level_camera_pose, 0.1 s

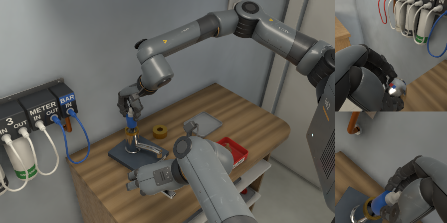R -106 617 779, 0 100 -1, -75 1 66, 25, tips 17 27 123, 25 69 125, 6 69 125, -14 62 121. L -43 605 507, -22 81 54, 92 -1 38, 32, tips 16 -22 123, 26 -71 125, 6 -69 124, -14 -43 57. Base. Camera 796, 1 61 79, 100 -2 0
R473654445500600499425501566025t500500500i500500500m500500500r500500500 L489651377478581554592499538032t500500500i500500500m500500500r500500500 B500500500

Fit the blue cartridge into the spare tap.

R474655445500600499425501566010t507542479i498472489m500483493 L489651377478581554592499538017t507456481i498527490m500522489
